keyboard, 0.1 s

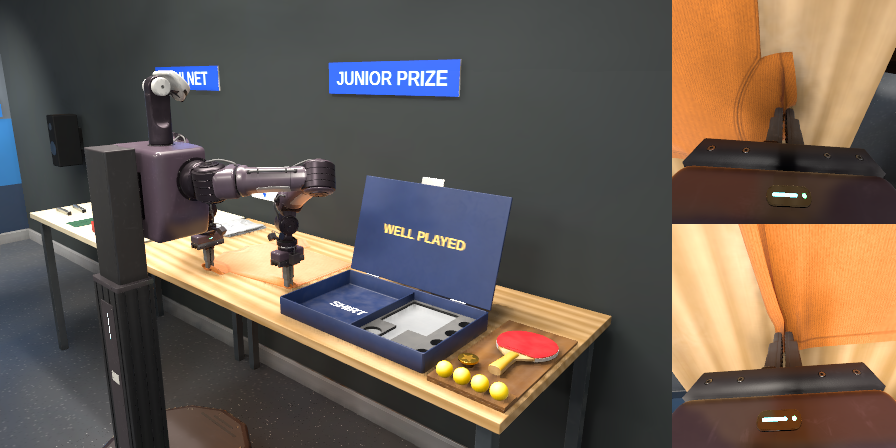R -167 683 1732, 0 100 0, 69 0 73, 4. L -472 677 1908, 1 100 0, -69 1 -72, 4. Base. Camera 1500, 0 27 96, 100 1 0

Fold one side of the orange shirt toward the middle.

R> d1 r2 x4 L> d2 r7 w3 z2
